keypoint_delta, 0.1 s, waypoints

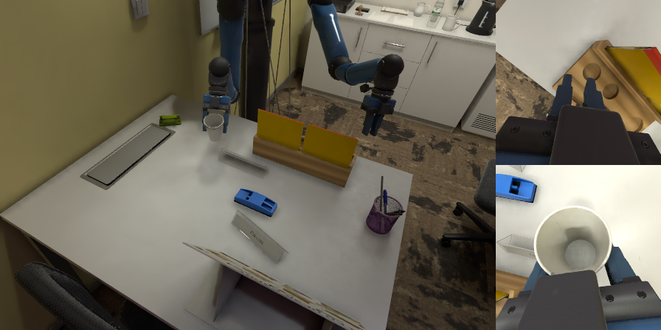R -101 677 915, -6 82 -57, -99 0 11, 65. L 451 627 857, -8 96 -27, -99 -12 -12, 20. Base. Camera 1144, 2 68 73, 100 -3 0

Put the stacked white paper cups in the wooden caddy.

R499500500496500500505500499 L501501501499500499499500499 B479544443
